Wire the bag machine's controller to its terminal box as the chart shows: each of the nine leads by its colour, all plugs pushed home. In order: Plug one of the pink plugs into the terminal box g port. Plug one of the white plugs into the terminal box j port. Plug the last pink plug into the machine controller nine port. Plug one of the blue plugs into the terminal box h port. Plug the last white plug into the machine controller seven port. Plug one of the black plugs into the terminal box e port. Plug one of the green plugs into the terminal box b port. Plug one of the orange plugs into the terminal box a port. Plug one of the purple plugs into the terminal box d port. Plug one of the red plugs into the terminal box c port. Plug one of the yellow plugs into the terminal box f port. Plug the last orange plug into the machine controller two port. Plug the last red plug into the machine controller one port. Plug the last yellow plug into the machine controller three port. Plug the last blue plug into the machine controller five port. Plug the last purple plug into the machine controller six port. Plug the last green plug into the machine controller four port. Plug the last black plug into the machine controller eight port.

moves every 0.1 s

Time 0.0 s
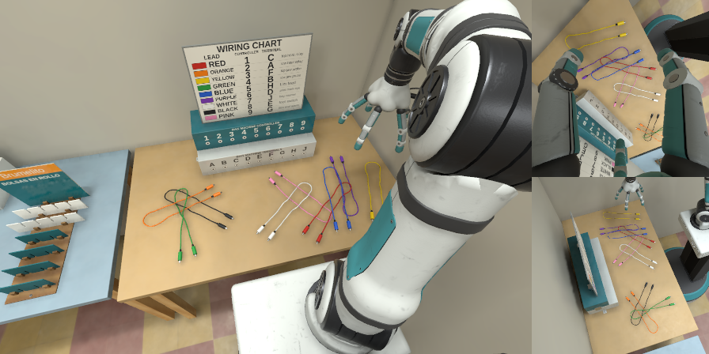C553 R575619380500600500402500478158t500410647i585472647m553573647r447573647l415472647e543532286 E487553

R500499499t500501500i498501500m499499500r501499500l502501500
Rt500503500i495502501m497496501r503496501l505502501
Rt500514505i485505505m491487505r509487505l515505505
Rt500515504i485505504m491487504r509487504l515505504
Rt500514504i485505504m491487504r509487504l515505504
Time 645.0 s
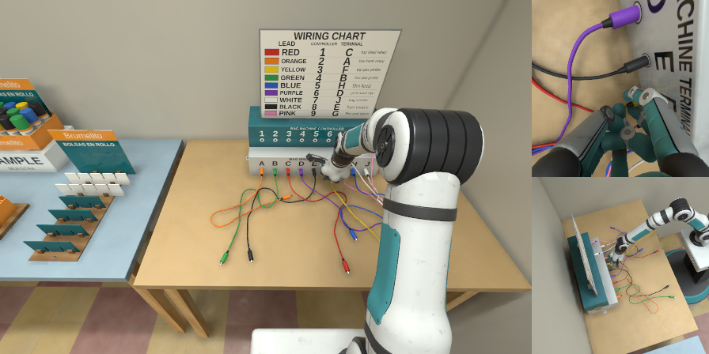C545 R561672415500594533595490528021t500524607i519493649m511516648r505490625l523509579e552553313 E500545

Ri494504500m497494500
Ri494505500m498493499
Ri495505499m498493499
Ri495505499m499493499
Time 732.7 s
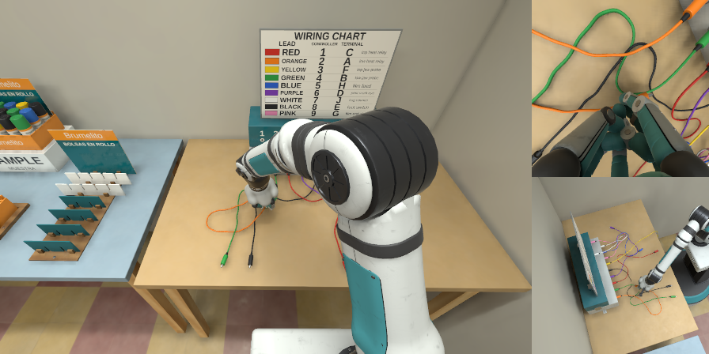C545 R500670383513596524598491480016t500525605i512494650m505511650r505491626l523509579e527545297 E500545

R504492507500497501500
R506485515499494501500
R507481521499491501500
R508479523498489501500
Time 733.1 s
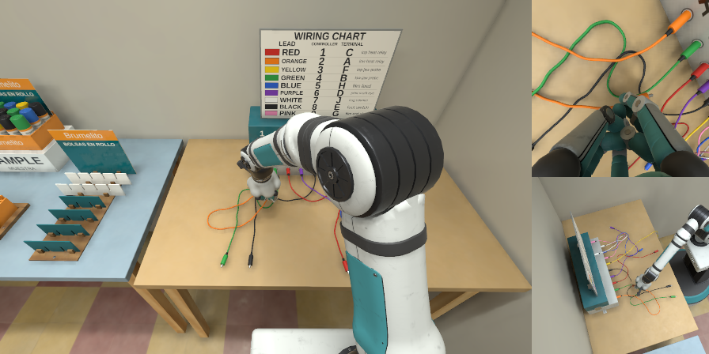C545 R501665389510597524599493488016t500524607i512494650m505511650r505491625l523509579e528545298 E500545

R508478524498489500500
R508479525498489500500
R508480527498489501500
R508482528499489501500
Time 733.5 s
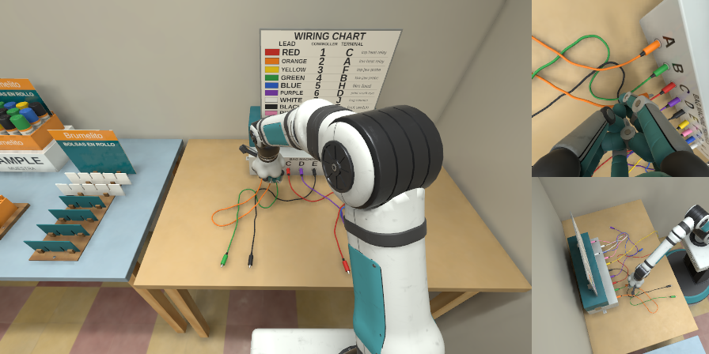C545 R504656401506597522600493505016t500525606i512494650m505511650r505491626l523509579e531546302 E500545

R508483528499490500500
R508485528499490500500
R507485529499490500500
R507485530499490500500
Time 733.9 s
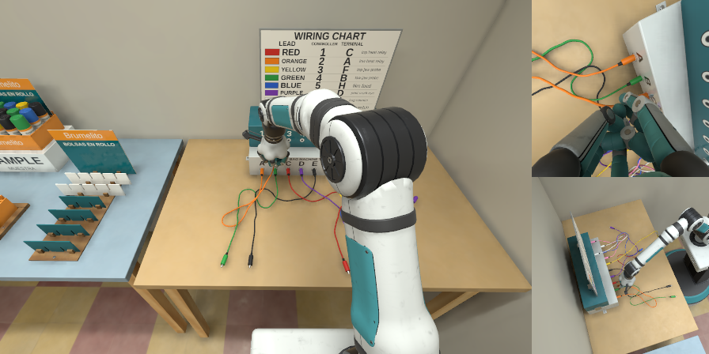C545 R507649414502598520598494521016t500525605i512494650m505511650r505491626l523509579e532551309 E500545

R507486530500490500500
R507488529500491500500
R505492524500494500500
R503497518500497500500
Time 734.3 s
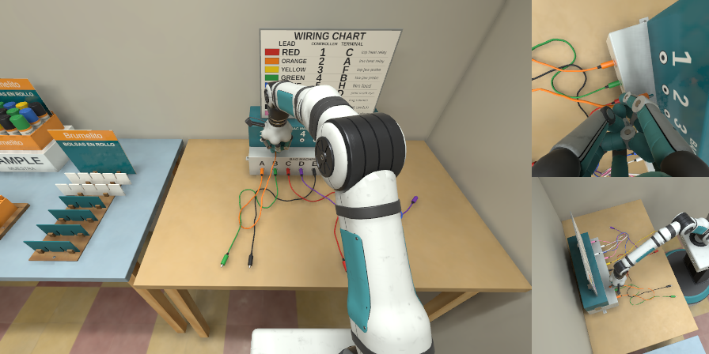C545 R509644426500598519594494533016t500525606i512494650m505511650r505491626l523509579e532558317 E500545

R502499509
R501499502
hold
hold
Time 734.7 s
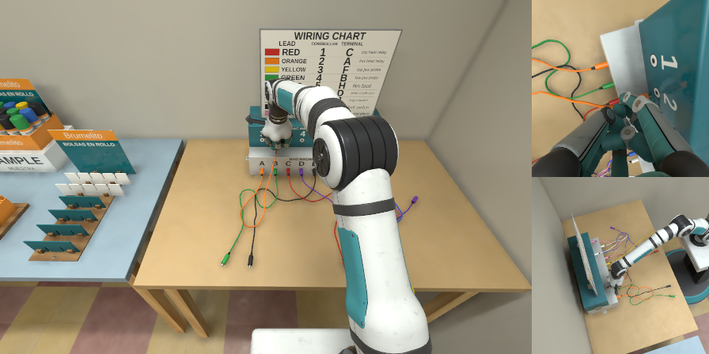C545 R510645429499598519594494534016t500525605i512494650m505511650r505491626l523509579e532560320 E500545

hold
hold
hold
R501499502498500500500
R501499505496500500500
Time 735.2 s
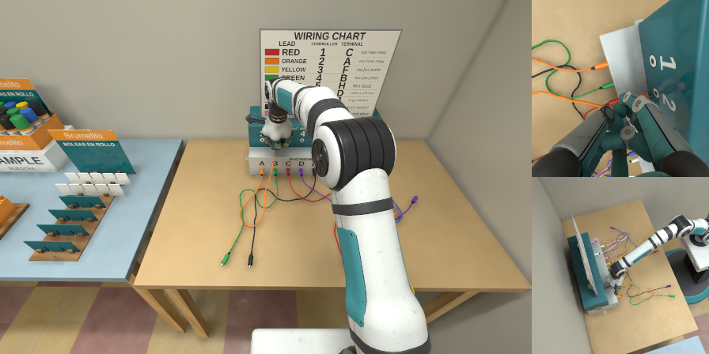C545 R510644430500598517594494534016t500525606i512494650m505511650r505491625l523509579e532561321 E500545

R501499504
R501499501
hold
hold
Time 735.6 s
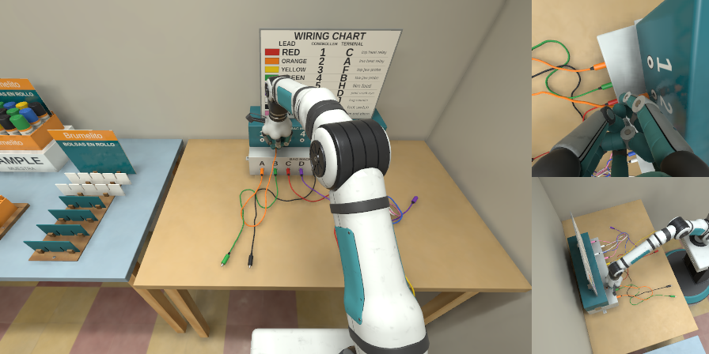C545 R510645430500599516594495534016t500525607i512494650m505511650r505491625l523509579e532563323 E500545

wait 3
R501498500
R501498501
R501499502
R501499502
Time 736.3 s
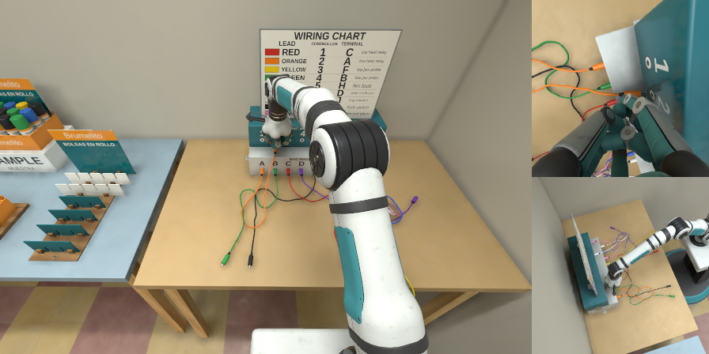C545 R510644431500599516594495534014t500525606i510498649m505509649r505491626l523509579e532564323 E500545

R501499501r507493489
Rr507493488
hold
hold
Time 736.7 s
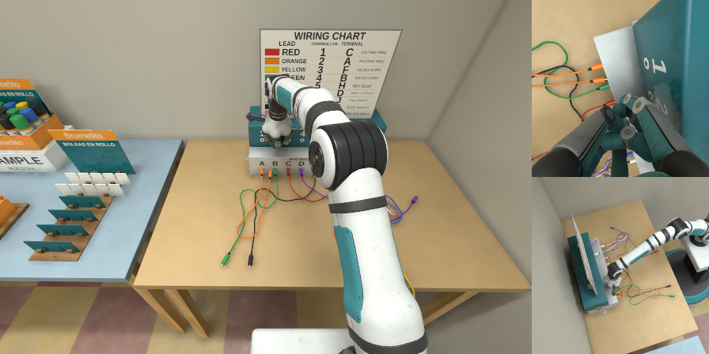C545 R510645432500599516594495534014t500525606i510498649m505509649r505491626l523509579e532564324 E500545

Rt500503493r507493488
Rt500503493
hold
Rt500503494
Rt500504494
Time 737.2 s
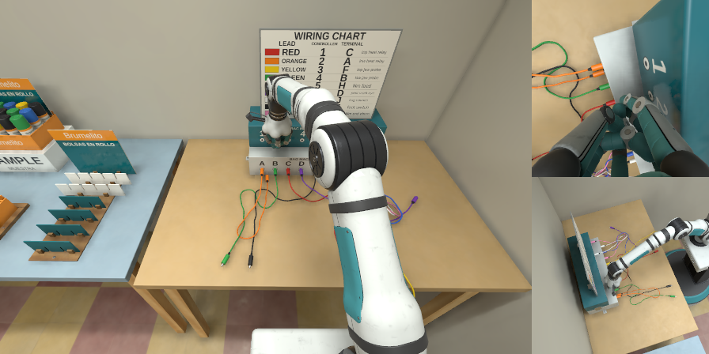C545 R510645432500599516594495534014t500524606i510498649m505509649r505490626l523509579e532564324 E500545

Rt500504494
Ri506497501m505505501
Rt500503493
Ri506497501
Ri506498500m504505500r507493488
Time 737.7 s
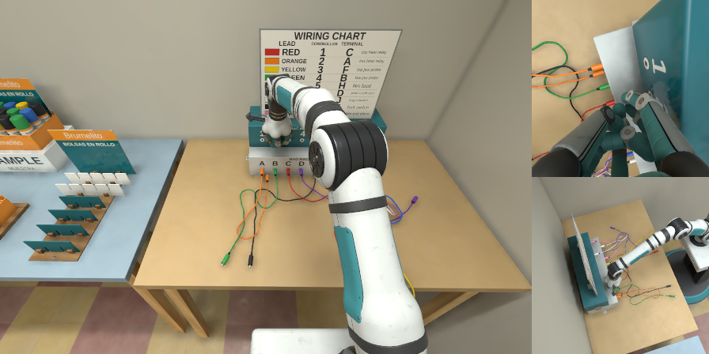C545 R510645432500599516594495534018t500524606i516495650m509513650r505490626l523509579e532564324 E500545

Ri506498500m504505500
Rt500504494i506498500m504505500
Rt500504494i506498500m504505500
Rm503504499
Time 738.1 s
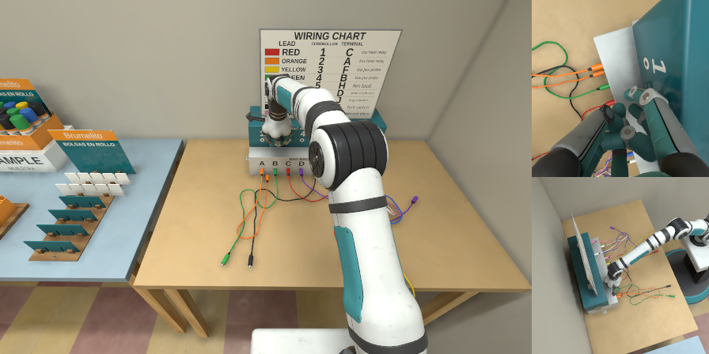C545 R510645432500599516594495534023t500524608i522493649m513518649r505490626l523509579e532564324 E500545

Ri502499499
Ri500500498m500500498
Ri498500498m499499498
hold
Ri499500499
R501499497
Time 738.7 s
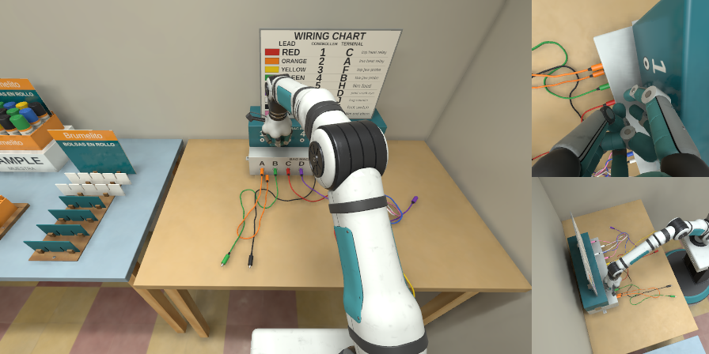C545 R510645432500599516594495534023t500524607i521493647m513518647r505490626l523509579e532564324 E500545

R498500486501501500500
R494500473501502500500
R491501461502503501500
R490504454502504501500
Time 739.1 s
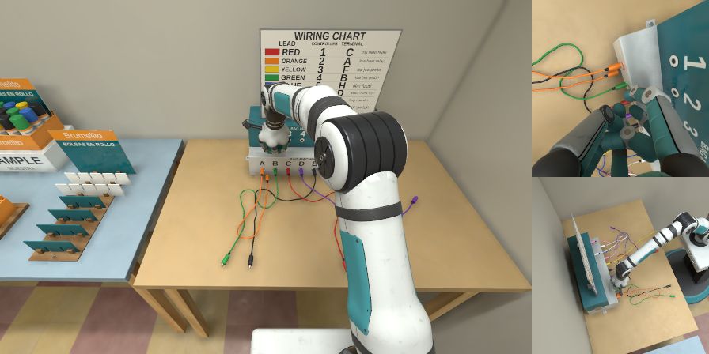C545 R506646419499598518595495531023t500524608i521493647m513518647r505490626l523509579e532556315 E500545

R490510452502504500500
R491516454501503500500
R491521456501503500500
R492525458501504500500
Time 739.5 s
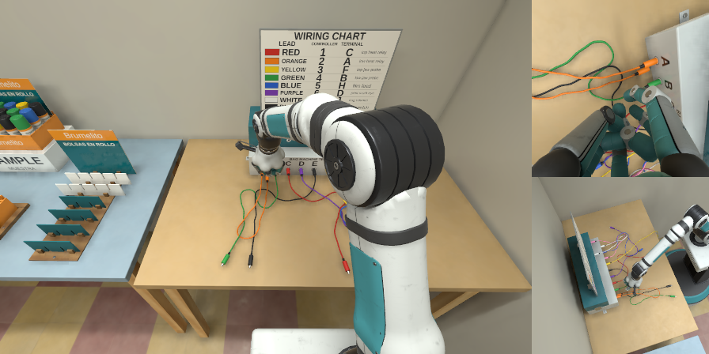C545 R502654400501598521597494525023t500524606i521493647m513518647r505490626l523509579e531546302 E500545

R494531465500504500500
R496534474
R498532487500501500500
R500525497
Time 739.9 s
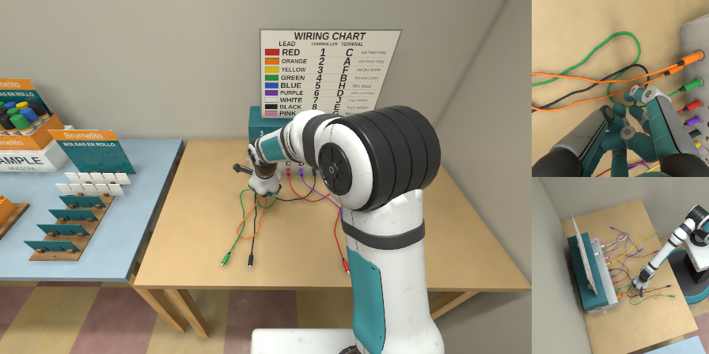C545 R500668391502598521597493522023t500524608i521493647m513518647r505490626l523509579e529546301 E500545

R501514500
hold
hold
hold
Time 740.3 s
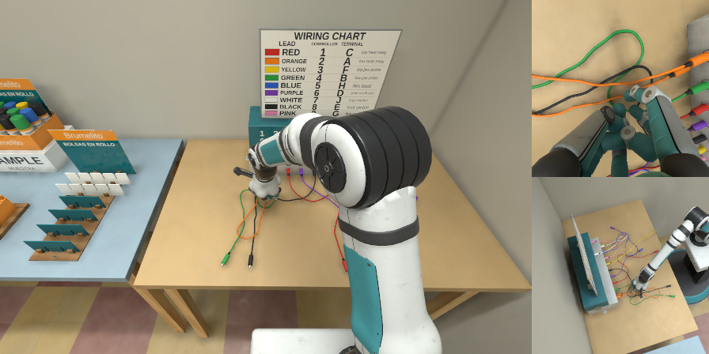C545 R500670391502598521597493522023t500524606i521493647m513518647r505490626l523509579e529547302 E500545

hold
R500507500500504500500
R499515501500507500500
R499516501500505500500
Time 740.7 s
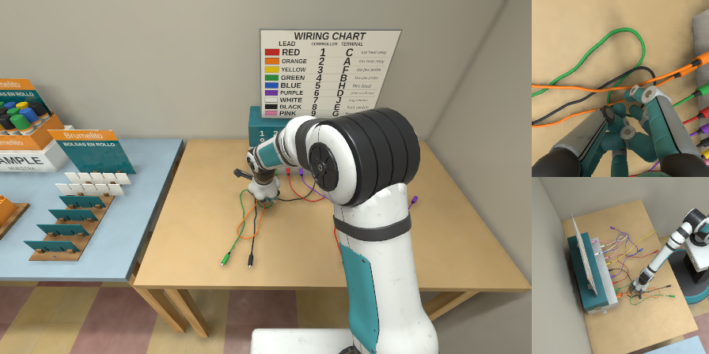C545 R499675392503598521598493516023t500524607i521493647m513518647r505490626l523509579e527549304 E500545

R500512499
R501506499
hold
hold
hold
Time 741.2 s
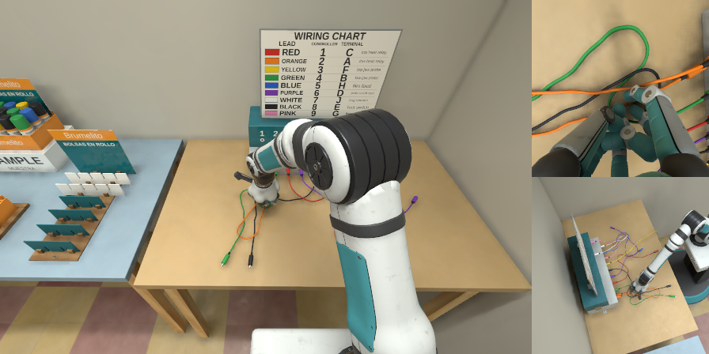C545 R499677392503598521599493516023t500524606i521493647m513518647r505490626l523509579e527550306 E500545

Ri494502500m496495500
hold
Ri494502500m496495500
Ri494502500m496494500
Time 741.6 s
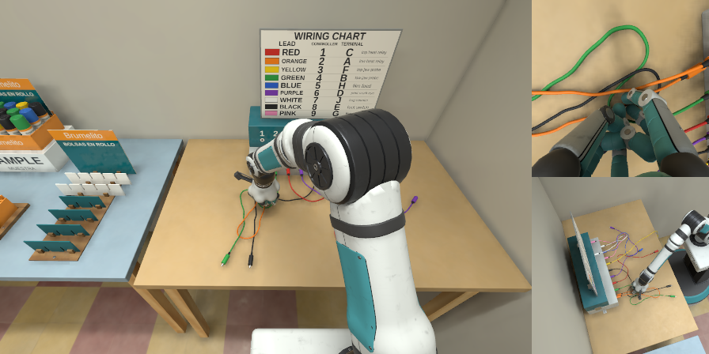C545 R499677392503598521599493516019t500524607i516495647m510514647r505490626l523509579e527550306 E500545

Ri494502500m496494500
Ri494502499
Ri494503499m497494499
Rt500503493i494504499m497494499
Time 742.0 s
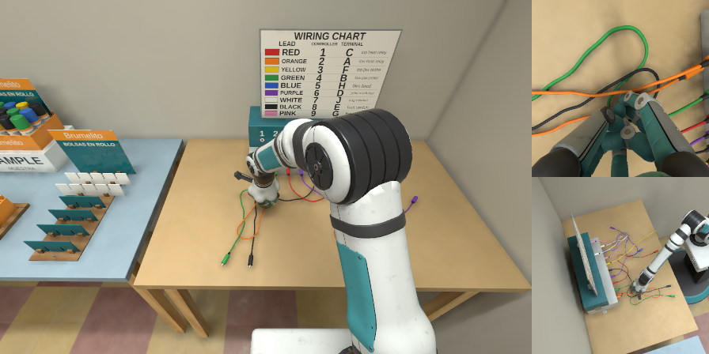C545 R499677392503598521599493516016t500524606i511495648m507510648r505490626l523509580e527550306 E500545

Rm498494499
Ri494506498m498493498
Ri492508496m497490496
Rt500504494i490509494m497487494
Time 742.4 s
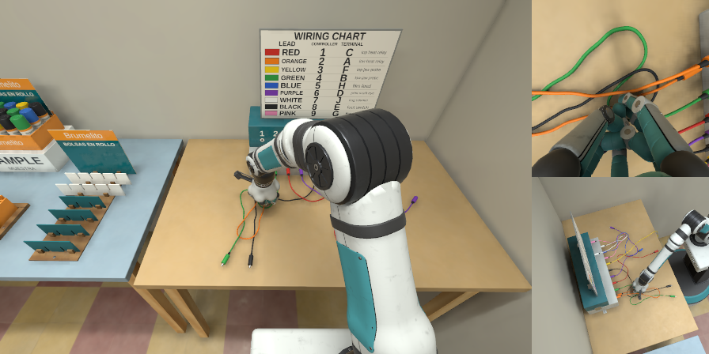C545 R499677392503598521599493516014t500524607i509496649m505509649r505490626l523509579e527550306 E500545

Ri491510493m497486492
Ri494511494m500487493
R501497497t500503493i497512496m503488495
R502491496t500503493i499511496m502493497
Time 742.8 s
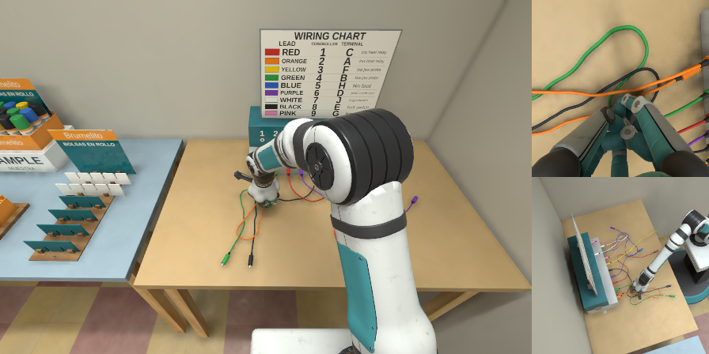C545 R500676391503598521599493516013t500524606i507496648m504508647r505490626l523509580e527550306 E500545

R503490493500499500500i499508497m502497498
R503493488500498500500i499504498m501497499
R503495485500497500500t500504494i499502499m500497499
R503496484500496501500m500497499
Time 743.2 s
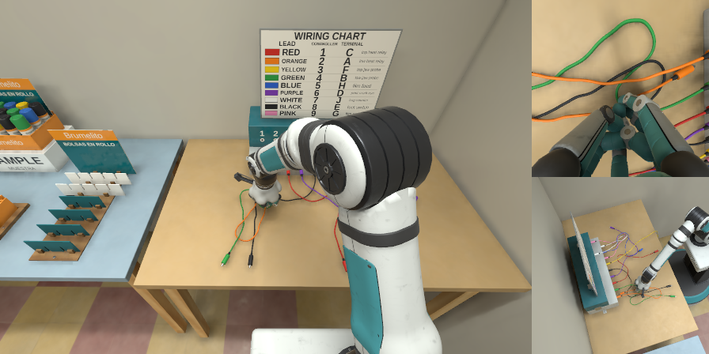C545 R500674386502598521598493519015t500524606i509495647m505510648r505490626l523509580e528547302 E500545

R503498484500497501500
R504498486500498500500t500503493
R503498490500498500500t500503493
hold
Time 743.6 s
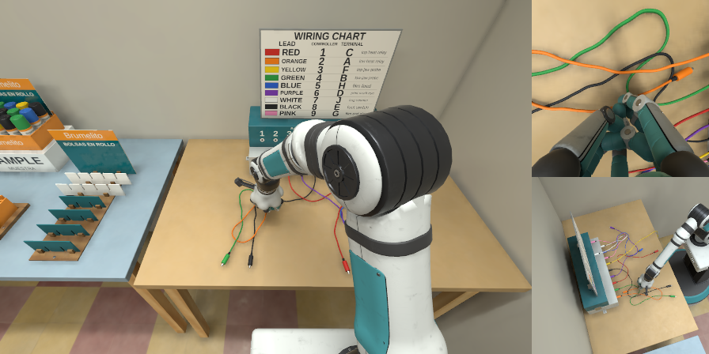C545 R501673382501598521597494522014t500524605i509495647m504510648r505490626l523509580e530544298 E500545

hold
Rt500504494
Rt500504494
R501498499
R502491496500498500500t500503493
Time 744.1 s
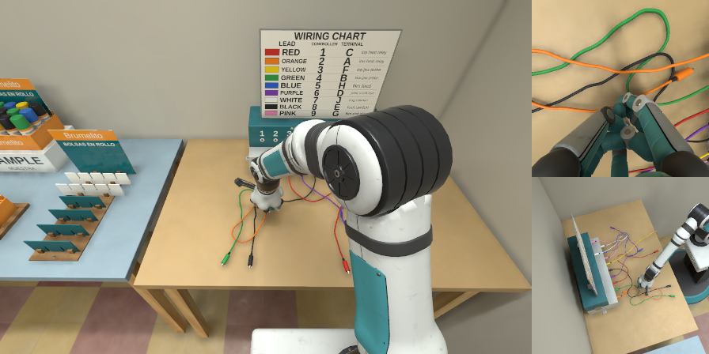C545 R501673381501598521597494522015t500524606i509495647m504510648r505491626l523509580e530544298 E500545

R504483492500495500500r507493488
R506479487500493500500
R508480483500492500500
R509486478500492500500t500504494
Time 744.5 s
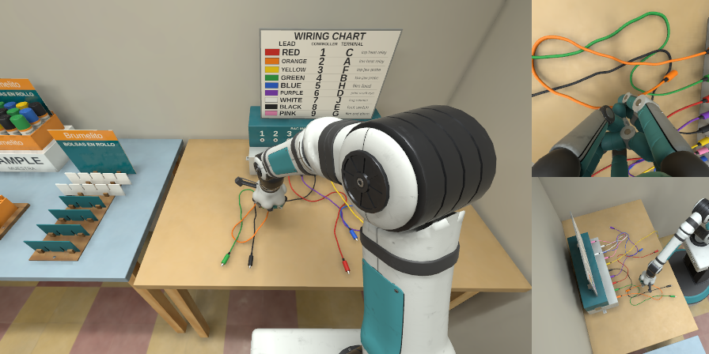C545 R503665377499598521595494532014t500524606i509495648m504510648r505490626l523509579e533540290 E500545

R510492474500492500500t500504494
R510496472500493500500
R510498472500493500500t500503493
R511499472499493500500
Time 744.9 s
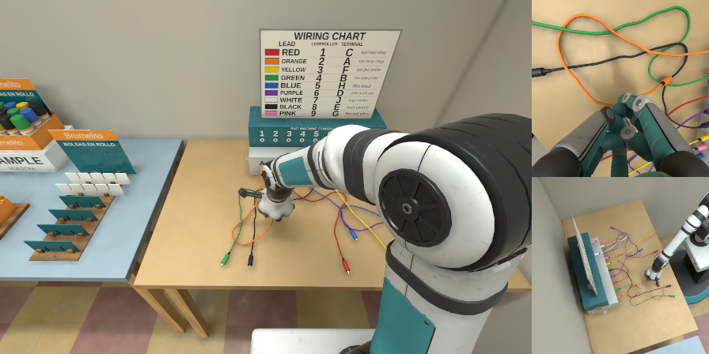C545 R507663365497598522590494542015t500524606i509495648m504510648r505491626l523509580e538536279 E500545

R511500472499494500500
R510503473500494500500
R509508474500494500500t500504494
R509515477500496500500t500504494
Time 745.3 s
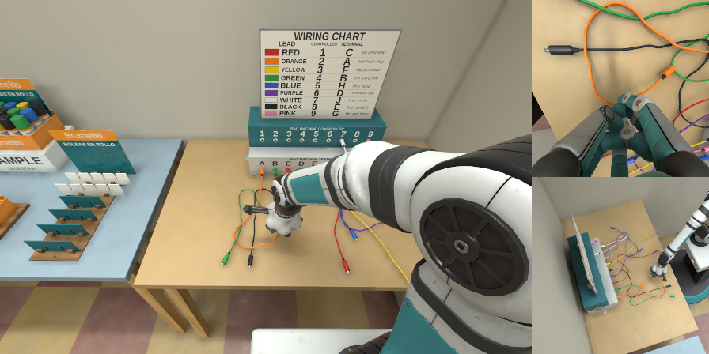C545 R511665353495598521586494551014t500524606i509495648m504510648r505490626l523509579e541534271 E500545

R508520482500497500500
R506520486t500503493
R505517489499498500500
R503510493
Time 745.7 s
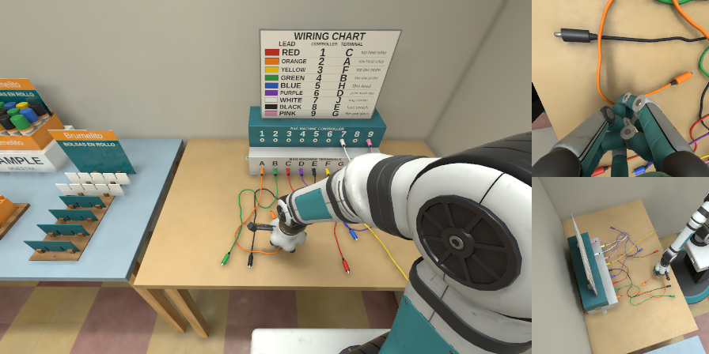C545 R513674347494598520584494554014t500524605i509495648m504510648r505490626l523509580e540534273 E500545

hold
Rt500504494
Rt500504494
hold
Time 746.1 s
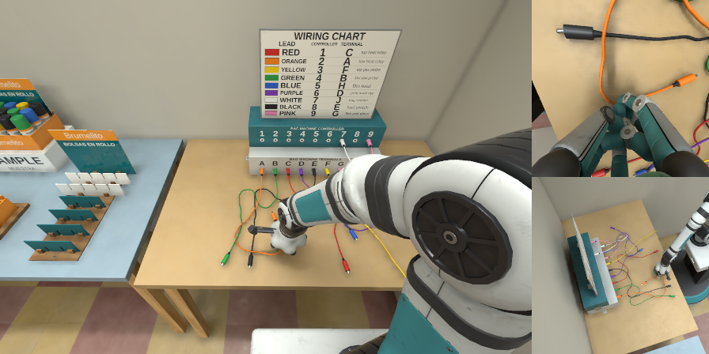C545 R514675346494598520584494554015t500524606i509495648m504510648r505490626l523509580e540535274 E500545

Rt500503493
hold
R501501500
R501504500
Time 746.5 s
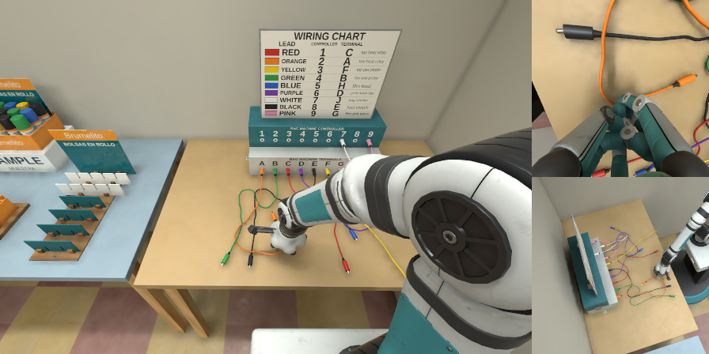C545 R514675346494598520584494554014t500524606i509495648m504510648r505490626l523509580e540535274 E500545

R501504499t500504494
R501502499t500504494
hold
Rt500503493
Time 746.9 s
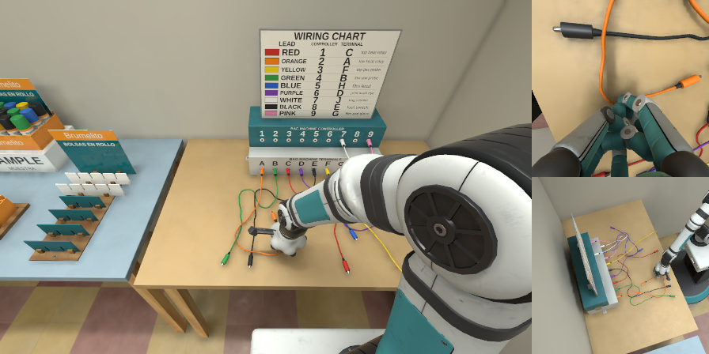C545 R514676346494598520584494554015t500524605i509495648m504510648r505491626l523509580e540535275 E500545

hold
Ri507500501m506504500
Rm506504501
Rt500504494i507500501
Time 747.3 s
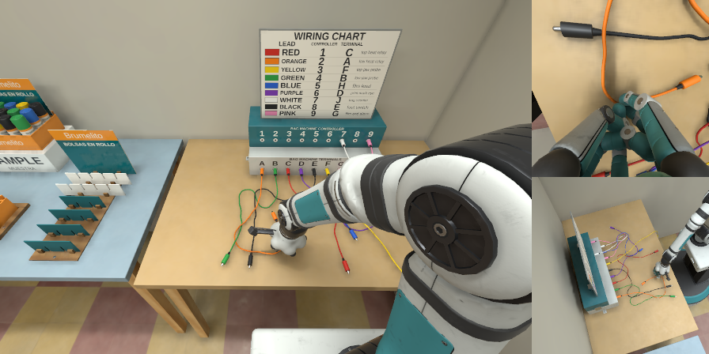C545 R514676346494598520584494554016t500524606i511495648m506512648r505490626l523509579e540535275 E500545

Rt500504494i507499500m505505500
Ri506498500m505505500
Rt500503493i506498500m504505500
Ri506498500m504505500
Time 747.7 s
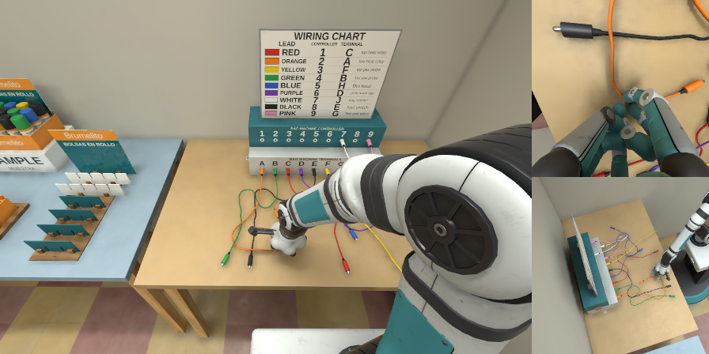C545 R514676346494598520584494554022t500524605i520494648m512517648r505491626l523509580e540535275 E500545

Ri506498500m504505499
Ri506498499m504505499
hold
Rt500504494i502499499
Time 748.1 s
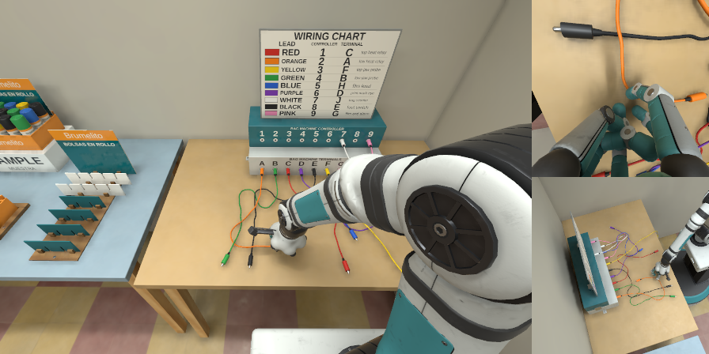C545 R514676346494598520584494554026t500524606i526492648m516522647r505490626l523509580e540535275 E500545

Rm500501500
Rt500504494
hold
R501492501501500500500
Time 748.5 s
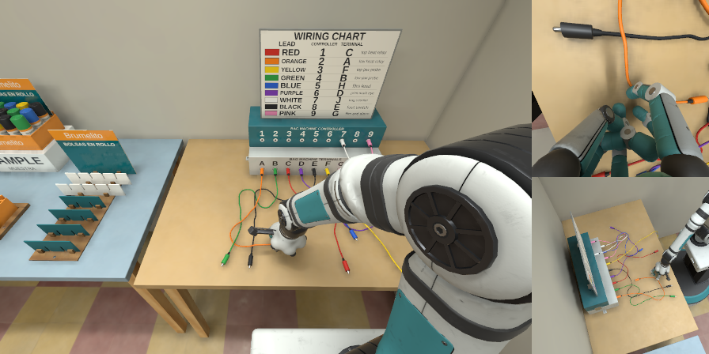C545 R514676346494598520584494554027t500524608i527491647m517523647r505490626l523509579e540535275 E500545

R501480504503500500500
R503478514504502501500
R504486528505505502500
R505495539505506501500
